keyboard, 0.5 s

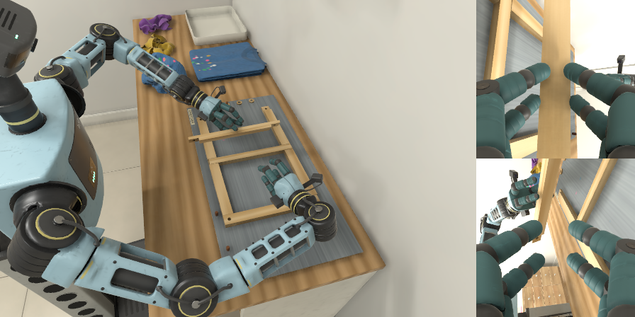R 89 632 516, -44 26 86, 30 94 -14, 23, tips 19 -20 131, 19 20 130, -19 19 131, -19 -19 130. L -1 652 724, 82 35 -46, 12 -88 -45, 11, tips 19 15 129, 19 -13 128, -19 -22 131, -19 21 130. Base. Camera 798, 0 75 66, 100 -1 0

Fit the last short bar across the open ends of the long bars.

R> d2 f2 s34 k8 e1 l18 thumb 0 -3 2 index 0 5 2 middle 0 4 2 ring 0 -5 2 L> f15 w70 i19 j5 x8 thumb 0 6 3 index 0 -9 4 middle 0 -7 4 ring 0 7 4
